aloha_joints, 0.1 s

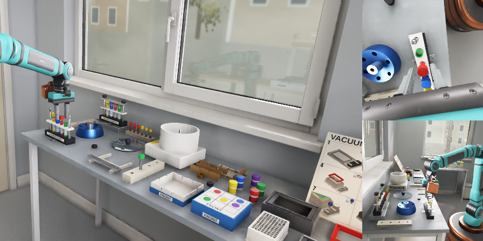R joints -15 2 104 0 74 -64, 649 153 121, 0 0 -100, -98 21 0, 36. Camera -383 -913 533, 89 38 -26, 41 -90 10
[-0.255, 0.034, 1.813, 0.001, 1.294, -1.109, 0.33]

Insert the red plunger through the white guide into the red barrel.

[-0.255, 0.034, 1.812, 0.000, 1.295, -1.109, 0.33]
